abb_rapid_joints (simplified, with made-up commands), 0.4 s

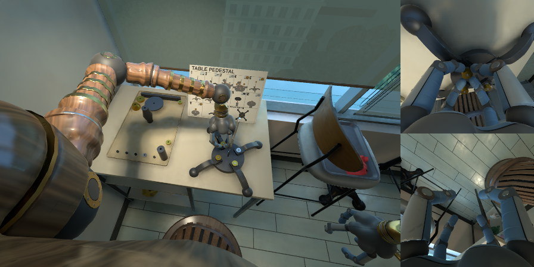R joints 107 89 -128 135 60 -65 -55, 304 -500 933, 0 0 -100, 0 100 0, 80, tips 0 -50 179, 50 0 179, 0 50 179, -50 0 179. L joints 35 79 -112 101 92 -65 -158, 563 46 928, -23 -20 -95, 73 -68 -3, 29, tips 0 24 178, 24 3 177, -7 -24 177, -22 -2 176. Torso joints 470. Base. Camera 102 19 1701, 52 17 -84, 31 -95 0
T_ROB_R: MoveAbsJ [107.0,88.7,-128.3,134.6,60.1,-64.8,-55.1], v10, fine, tool0;
T_ROB_R: g_MoveTo 79.6;
T_ROB_R: Set_thumb [0.0,-49.7,179.2];
T_ROB_R: Set_index [49.5,0.0,179.1];
T_ROB_R: Set_middle [0.0,49.5,179.1];
T_ROB_R: Set_ring [-49.5,0.0,179.1];
T_ROB_L: MoveAbsJ [34.5,79.2,-112.5,100.9,92.1,-64.5,-158.0], v10, fine, tool0;
T_ROB_L: g_MoveTo 29.2;
T_ROB_L: Set_thumb [0.0,24.5,177.5];
T_ROB_L: Set_index [23.6,2.9,177.4];
T_ROB_L: Set_middle [-6.9,-24.3,176.5];
T_ROB_L: Set_ring [-22.3,-1.8,176.3];
Set_torso [469.9];
Set_base [0.0,0.0,0.0];

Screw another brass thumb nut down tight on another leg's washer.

T_ROB_R: MoveAbsJ [107.0,88.6,-128.3,134.5,60.0,-64.8,-55.1], v10, fine, tool0;
T_ROB_R: g_MoveTo 79.4;
T_ROB_R: Set_thumb [0.0,-49.6,179.2];
T_ROB_R: Set_index [49.6,0.0,179.2];
T_ROB_R: Set_middle [0.0,49.6,179.2];
T_ROB_R: Set_ring [-49.6,0.0,179.2];
T_ROB_L: MoveAbsJ [34.7,79.9,-112.6,101.5,92.6,-64.1,-137.7], v20, fine, tool0;
T_ROB_L: g_MoveTo 31.3;
T_ROB_L: Set_thumb [0.0,26.2,178.9];
T_ROB_L: Set_index [25.7,0.9,178.4];
T_ROB_L: Set_middle [-2.7,-25.2,178.2];
T_ROB_L: Set_ring [-25.6,-0.8,178.6];
